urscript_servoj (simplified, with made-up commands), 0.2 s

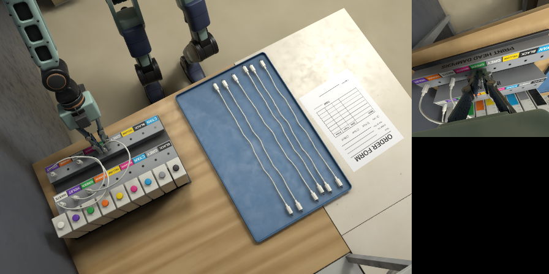R joints 74 59 26 104 30 7 -92, 445 -380 71, 49 0 -87, 0 100 0, 12. Torso joints 392. Base. Camera 827 -225 1160, -23 12 -96, 45 89 0
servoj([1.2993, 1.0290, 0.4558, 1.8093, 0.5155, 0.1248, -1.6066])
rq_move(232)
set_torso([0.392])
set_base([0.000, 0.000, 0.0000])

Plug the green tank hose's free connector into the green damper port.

servoj([1.2551, 1.0429, 0.4100, 1.7882, 0.5188, 0.1435, -1.5845])
rq_move(255)
set_torso([0.390])
set_base([0.000, 0.000, 0.0001])
